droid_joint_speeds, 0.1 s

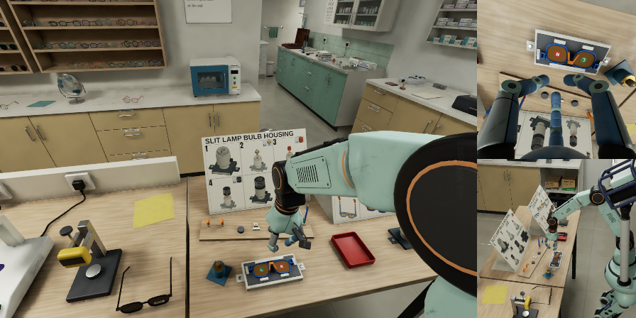R joints -16 20 104 -3 47 -68, 460 128 107, 5 0 -100, 7 100 1, 28, tips 0 -22 146, 19 11 146, -19 10 146. Torso joints 289. Base. Camera 60 217 659, 83 6 -56, 8 -100 0

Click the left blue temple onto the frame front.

[0.22, -0.11, -0.03, 0.02, -0.24, -0.83, 0.79, 0.000, 0.000, 0.000, 0.000, 0.000, 0.000, 0.000, 0.000, 0.000, 0.000, 0.000, 0.000, 0.00]
